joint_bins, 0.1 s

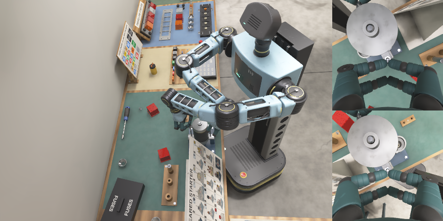R joints 90 -4 -98 101 -98 99 71, 333 51 955, 17 -26 -95, -83 -55 0, 0, tips 19 -8 109, 19 9 109, -19 6 108, -19 -6 108. L joints 96 -6 -108 64 -72 93 100, 442 -31 954, -17 25 -95, 84 55 -1, 0, tips 19 8 109, 19 -8 109, -19 -6 107, -19 6 107. Torso joints 723. Base. Camera 696 677 2124, -14 -59 -80, -89 42 -16

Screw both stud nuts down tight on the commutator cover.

131 136 126 143 120 118 98 14 128 126 128 128 129 128 128 129 128 128 127 128 127 136 129 129 135 123 158 13 128 129 128 128 127 128 128 127 128 128 129 128 128 128 128 128
